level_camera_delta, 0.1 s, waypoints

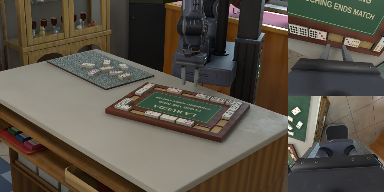R 64 397 2301, 0 100 0, 35 0 93, 110. L 195 649 1728, 0 100 0, -94 1 35, 37. Base. Camera 713, 1 38 92, 100 -3 0

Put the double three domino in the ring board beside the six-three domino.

R500500500500500500500 L411499593501489500500
